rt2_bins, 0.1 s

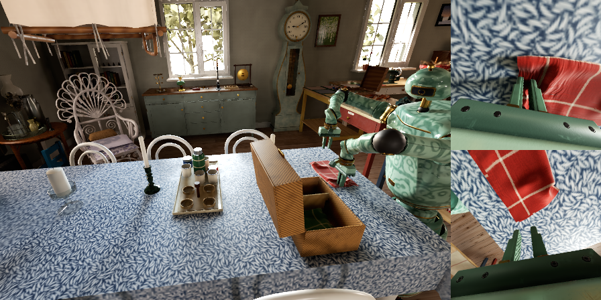R 459 -197 104, 0 0 -100, 100 0 0, 20. L 436 63 14, 0 1 -100, 25 -97 -1, 12. Base. Camera 857 1073 683, 16 -88 -44, -99 -17 -3

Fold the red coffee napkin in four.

0 128 128 128 128 128 128 209 128 128 128 128 128 128 234 128 128 128
